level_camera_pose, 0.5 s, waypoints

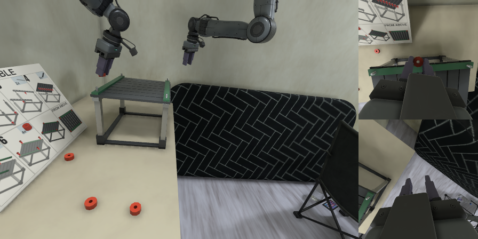R 60 78 1065, -8 98 20, 67 -10 74, 36. L -302 125 684, -36 93 7, 18 0 98, 27. Base. Camera 381, 5 40 91, 99 -12 0
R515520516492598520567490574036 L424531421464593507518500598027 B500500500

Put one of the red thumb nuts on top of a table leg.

R515520516492598520566490574036 L428530450461591484467502594018
